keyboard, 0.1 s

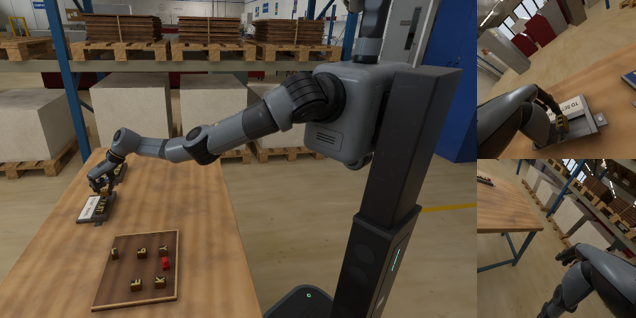R 293 381 1253, 0 100 0, -65 0 76, 96, tips 17 -13 122, 29 106 123, 6 107 125, -18 107 121. L -485 560 873, 0 100 1, 90 0 43, 10, tips 16 -28 123, 25 -63 124, 6 -45 64, -14 -43 57. Base. Camera 1445, 1 43 90, 100 -2 0

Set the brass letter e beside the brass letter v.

L> f1 x10
